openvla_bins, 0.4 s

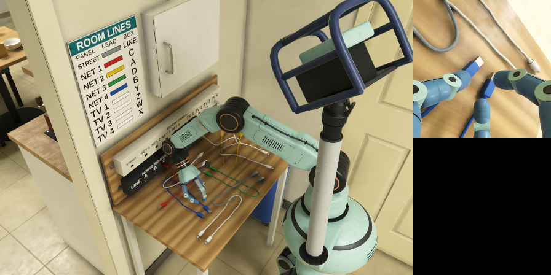R -23 255 1469, 46 88 6, -46 30 -83, 28, tips 0 -22 147, 19 11 147, -19 11 146. Base. Camera 1200, -1 -76 -64

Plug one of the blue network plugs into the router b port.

142 150 134 113 135 118 50 128 128 128 128 128 128 128 128 128 128 128 128
